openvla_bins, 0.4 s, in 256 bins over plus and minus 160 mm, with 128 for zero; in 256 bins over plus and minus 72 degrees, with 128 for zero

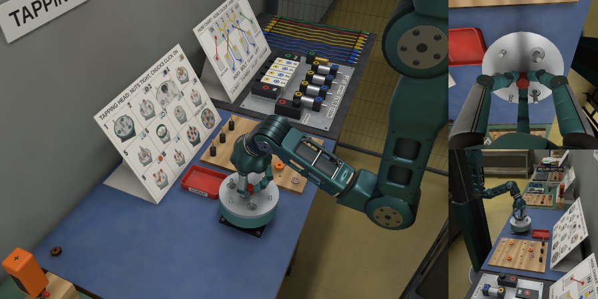R 65 98 1002, 1 73 68, 54 57 -62, 17, tips 0 -17 152, 14 8 152, -16 9 152. Base. Camera 846, -1 -73 -68

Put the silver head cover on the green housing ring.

128 129 129 128 128 128 33 129 108 139 152 139 144 103 144 146 128 128 128
